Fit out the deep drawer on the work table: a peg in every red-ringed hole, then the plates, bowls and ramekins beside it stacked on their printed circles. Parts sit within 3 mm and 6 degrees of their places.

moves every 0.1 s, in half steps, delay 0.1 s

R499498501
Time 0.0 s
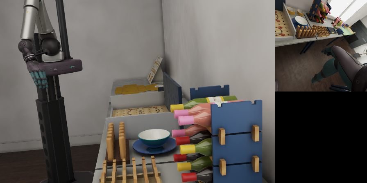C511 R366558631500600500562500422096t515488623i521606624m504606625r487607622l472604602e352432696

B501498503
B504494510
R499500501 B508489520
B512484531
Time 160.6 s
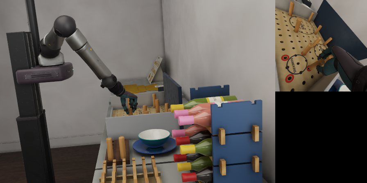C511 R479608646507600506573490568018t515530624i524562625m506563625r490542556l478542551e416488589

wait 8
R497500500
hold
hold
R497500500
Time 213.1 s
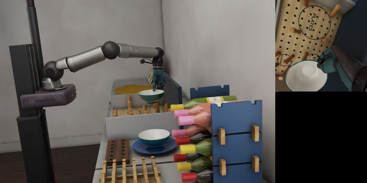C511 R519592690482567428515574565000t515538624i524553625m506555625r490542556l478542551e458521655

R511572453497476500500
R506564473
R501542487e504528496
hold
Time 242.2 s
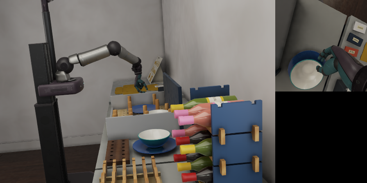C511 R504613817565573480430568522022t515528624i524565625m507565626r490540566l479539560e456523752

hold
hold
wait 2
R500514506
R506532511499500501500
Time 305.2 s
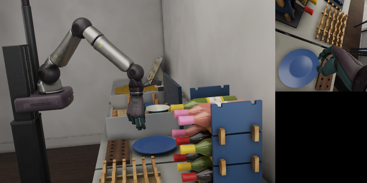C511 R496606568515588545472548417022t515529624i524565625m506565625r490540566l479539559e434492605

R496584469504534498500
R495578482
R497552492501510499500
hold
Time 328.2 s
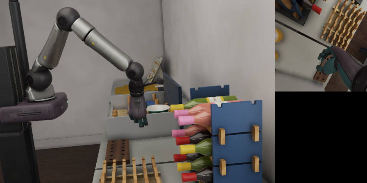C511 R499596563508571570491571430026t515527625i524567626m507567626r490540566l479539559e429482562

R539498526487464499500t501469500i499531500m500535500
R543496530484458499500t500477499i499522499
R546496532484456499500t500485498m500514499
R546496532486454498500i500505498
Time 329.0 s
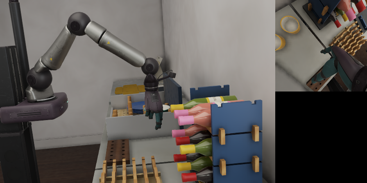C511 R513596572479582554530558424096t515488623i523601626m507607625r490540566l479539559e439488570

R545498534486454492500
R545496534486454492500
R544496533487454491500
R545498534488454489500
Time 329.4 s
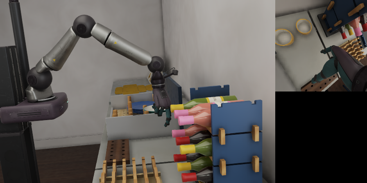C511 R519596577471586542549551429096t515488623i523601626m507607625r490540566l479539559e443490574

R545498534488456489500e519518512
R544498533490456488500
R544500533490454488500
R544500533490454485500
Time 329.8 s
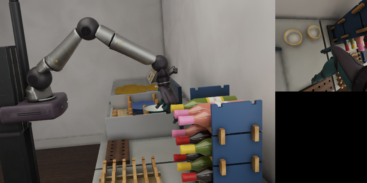C511 R526596581467590528568543441096t515488623i523601626m507607625r490540566l479539559e446493576

R542502534491454486500
R542502534492454485500
R541504533492454485500
R541502533494454483500
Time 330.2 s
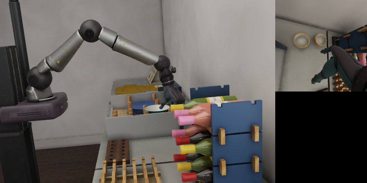C511 R533597586468594515584535459096t515488623i523601626m507607625r490540566l479539559e448496578

R541504533495454485500
R541506530497456483500
R541508530497456483500
R541510530499456483500
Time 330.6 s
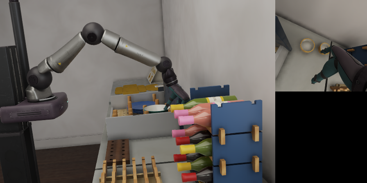C511 R541598591474597505595526482096t515488623i523601626m507607625r490540566l479539559e450499577

R539512531499454483500
R541514530499454483500
R541516530501454484500
R541520530502454483500
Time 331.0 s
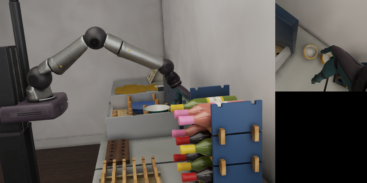C511 R549600597484599498598517510096t515488623i523601626m507607625r490540566l479539559e453506574

R541524530505454483500
R541530530505454483500
R540538527507454484500
R539556526507456484500
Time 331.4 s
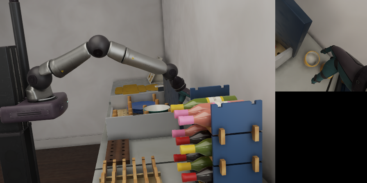C511 R555604601492600497594509532096t515488623i523601626m507607625r490540566l479539559e456517569

R536570523505460486500
R526576516505470489500
R513570509
R504550504
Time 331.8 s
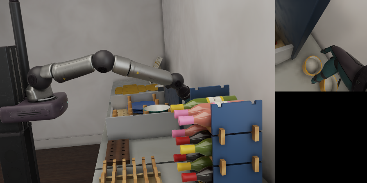C511 R561615605499600499586501551096t515488623i523601626m507607625r490540566l479539559e459533568

hold
hold
hold
hold
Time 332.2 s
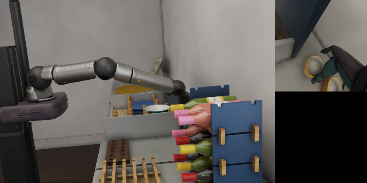C511 R562620606500600500585500553096t515488623i523601626m507607625r490540566l479539559e460536568

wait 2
R497498500500498500500
R499500499e498516496
R497512494e498520496
R498526490
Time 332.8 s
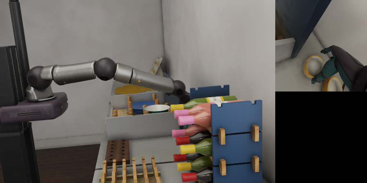C511 R562621605500600500584500554096t515488623i523601626m507607625r490540566l479539559e460538567

R498542490
R498548493
R498546496
R499536499
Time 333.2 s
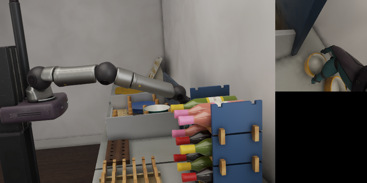C511 R562629604500600500584500554096t515488623i523602626m507607625r490540566l479539559e460543568

R497522500
hold
Ri501505498
Ri501506498
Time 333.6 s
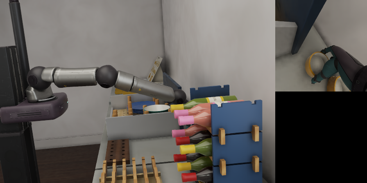C511 R562631604500600500584500554096t515488623i523602625m507607625r490540566l479539559e460545568

hold
Ri500504499
Ri500499500
Rt500510502i500494502m500495500
R499500499i500491502
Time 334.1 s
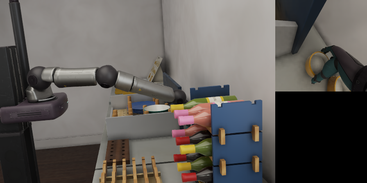C511 R562631604500600500584500554096t515488623i524606624m507607625r490540566l479539559e460545568

Rt500504501i500492501m500495500
Ri500499500m500495500
Rm500495500
R497498500t500502500i500500501m499500500
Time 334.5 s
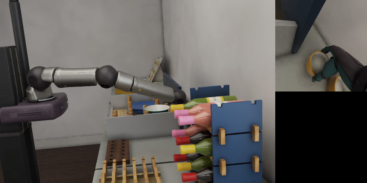C511 R562631604500600500584500554094t515492624i524602625m507600625r490540566l479539559e460545569

Rt500513502i499492501m500495500r500500499l500501499
Rt500524503i499486502m500490501r500500497l500500498
Rt501532502i499483502m500485500l501500497
Ri499485502r500500497l501500497
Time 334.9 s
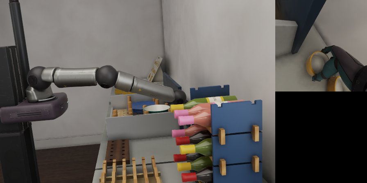C511 R562631604500600500584500554089t515495625i524599625m506599625r490540563l479539557e460545568

Ri499484502m500485500r500500497
Rl500500498
R497500500r500500497l500500498
hold
Rr500501497l500501498
hold
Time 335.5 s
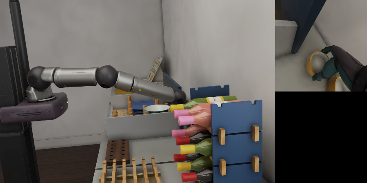C511 R562631604500600500584500554089t515495625i524599625m506599625r490541558l479540553e460545569

hold
R499498499t501530501r500501498l500501498
R499490499
R499474499
R499452499m500484500r500502499l500501499
R499432499
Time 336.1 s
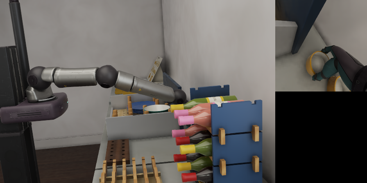C511 R562628604500600500584500554089t515496625i524599625m506599625r490542556l478541551e460543568

R497418500
R497406500
R497398500
R499394499
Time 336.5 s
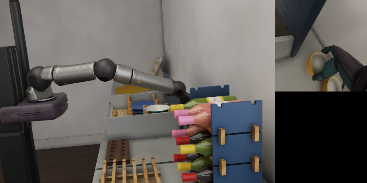C511 R562617604500600500584500554089t515496625i524599625m506599625r490543555l478542550e459533566

R497396500e491450495
R497400500e490454496
R497412500
R497426500
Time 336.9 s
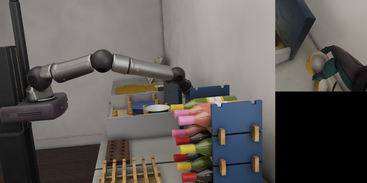C511 R562600604500600500584500554089t515496625i524599625m506599625r490543555l478542550e457525565

R497446500
hold
R499484499
hold
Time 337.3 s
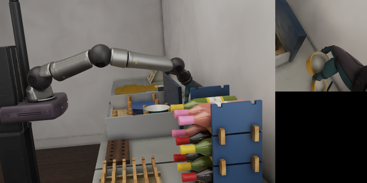C511 R562592604500600500584500554089t515496625i524599625m506599625r490543555l478542550e456521566

hold
hold
R497474500
R497448500
R497414500
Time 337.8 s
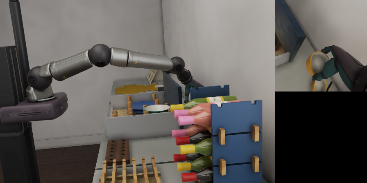C511 R562590604500600500584500554089t515496625i524599625m506599625r490543555l478542550e456520566

R494390500
R486376506500496500500
R472372515500492500500
R446388531500486500500
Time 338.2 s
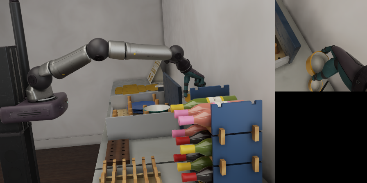C511 R561574605500600500584500554089t515496625i524599625m506599625r490543555l478542550e453511567

R419410545500480500500e452428475
R396442559500474500500e445432465
R385468567500470500500e445440462
R379486570500468500500e447448466
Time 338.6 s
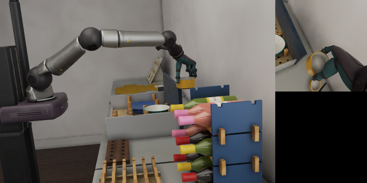C511 R549561612500600500577500563089t515496625i524599625m506599625r490543555l478542550e444499562

R378494572500468500500
R376498571500468500500
R376498571500468500500
R375498572500466500500
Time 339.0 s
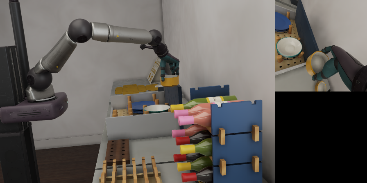C511 R529560623501600500565500576089t515496625i524599625m506599625r490543555l478542550e436491558

R376498571500466500500t501529501i497484502
R376500571500468500500
R378504572500468500500e473480491
R376508571499468501500e479486494
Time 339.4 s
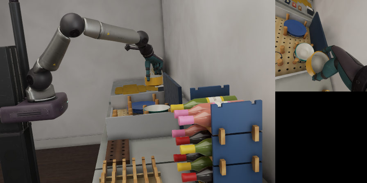C511 R510560635502600499550500587089t515496624i523599625m506599625r490543555l478542550e430486556

R379516570500468500500
R381526569500468500500
R382536568500470500500
R387552565500470500500
